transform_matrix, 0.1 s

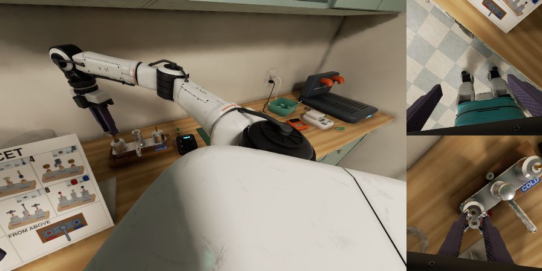R 592 -376 159, -1 -1 -100, -100 9 1, 33. L 304 29 324, 0 0 -100, 0 -100 0, 128. Base. Head -71 39. Camera 97 -81 491, 25 -73 -63, -95 -32 0
right matrix: -0.088 -0.996 -0.008 0.592 -0.996 0.088 -0.012 -0.376 0.013 0.006 -1.000 0.159; gripper: 0.033
left matrix: 1.000 0.002 0.000 0.304 0.002 -1.000 -0.002 0.029 0.000 0.002 -1.000 0.324; gripper: 0.128
base: 0.000 0.000 0.000
head: -1.246 0.688

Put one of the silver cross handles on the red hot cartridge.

right matrix: -0.088 -0.996 -0.010 0.592 -0.996 0.088 -0.004 -0.377 0.005 0.010 -1.000 0.156; gripper: 0.000
left matrix: 1.000 0.002 0.001 0.304 0.002 -1.000 -0.002 0.029 0.001 0.002 -1.000 0.324
